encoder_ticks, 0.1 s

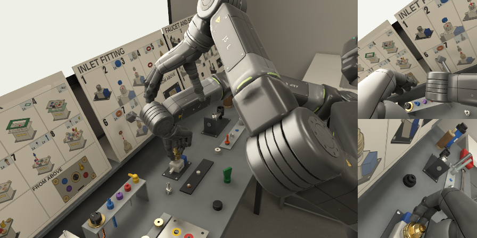R joints 118 -5 -118 50 -73 115 -32, 558 -71 68, -1 0 -100, -24 -97 0, 23, tips 16 28 124, 24 66 125, 6 67 125, -10 42 56, -22 42 51. L joints 140 20 -85 75 94 -98 56, 501 68 350, 0 0 -100, -100 0 0, 96, tips 15 12 123, 21 -106 124, 4 -106 125, -13 -107 122, -28 -104 102. Torso joints 219. Base. Camera 339 647 638, 23 -83 -51, -97 -23 -6
3388,1990,703,2615,1218,3358,1687,23,16,28,124,24,66,125,6,67,125,-10,42,56,-22,42,51,3637,2277,1082,2905,3114,928,2682,96,15,12,123,21,-106,124,4,-106,125,-13,-107,122,-28,-104,102,219,0,0,2048

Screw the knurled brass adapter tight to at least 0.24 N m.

3389,1985,693,2605,1235,3361,1700,9,15,44,119,23,59,123,6,58,123,-11,42,56,-22,42,51,3636,2279,1082,2909,3114,929,2684,96,15,12,123,21,-106,124,4,-106,125,-13,-107,122,-28,-104,102,219,0,0,2048
